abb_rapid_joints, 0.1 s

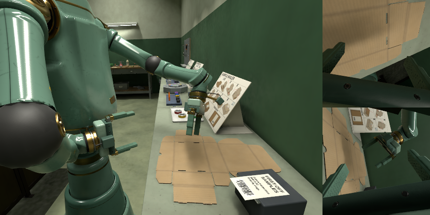R joints 40 46 -131 119 -58 -99 58, 235 -112 158, 83 55 0, 0 -1 100, 110. L joints 59 4 -73 60 103 -87 49, 458 -54 116, -17 -39 -91, -37 -83 42, 110. Torso joints 481. Base. Camera 357 -667 419, -3 95 -31, 100 2 -3
T_ROB_R: MoveAbsJ [39.5,45.7,-130.7,119.0,-58.3,-98.5,58.1], vmax, fine, tool0;
T_ROB_R: g_MoveTo 110.0;
T_ROB_L: MoveAbsJ [59.0,4.3,-72.9,59.9,103.1,-87.3,49.4], vmax, fine, tool0;
T_ROB_L: g_MoveTo 110.0;
Set_torso [481.0];
Set_base [0.0,0.0,0.0];

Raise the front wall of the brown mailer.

T_ROB_R: MoveAbsJ [33.7,43.5,-126.1,108.9,-61.5,-96.8,63.2], vmax, fine, tool0;
T_ROB_L: MoveAbsJ [55.9,2.6,-73.5,56.1,99.6,-83.4,45.5], vmax, fine, tool0;
Set_base [0.2,0.2,0.0];
